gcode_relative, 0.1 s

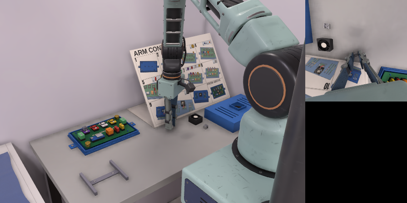R 531 -170 26, 1 0 -100, -42 91 -1, 19. Base. Camera -210 449 598, 72 -52 -45, -59 -81 -1

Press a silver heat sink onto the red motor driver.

G91 G1 X0.0 Y0.0 Z0.0 A0.0 B0.0 C0.0 S0.0
